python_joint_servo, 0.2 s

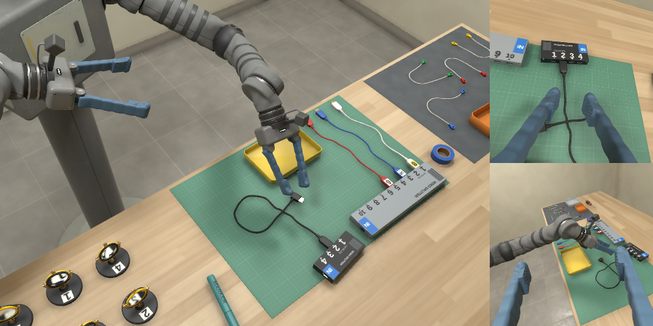R joints 60 48 -20 142 -123 87 2, 422 -81 407, 52 77 -37, 83 -56 -1, 124. L joints 56 27 -49 90 -158 79 3, 725 88 117, 62 -35 -70, -39 -91 10, 34. Camera 958 -537 1013, -32 54 -78, 84 54 2
right.servo_j([1.040, 0.834, -0.350, 2.475, -2.153, 1.519, 0.033])
right.gripper.move(0.124)
left.servo_j([0.969, 0.466, -0.852, 1.574, -2.760, 1.379, 0.055])
left.gripper.move(0.034)

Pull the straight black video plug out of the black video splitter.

right.servo_j([1.037, 0.834, -0.347, 2.474, -2.150, 1.516, 0.031])
left.servo_j([1.110, 0.300, -1.051, 1.234, -2.830, 1.275, 0.232])
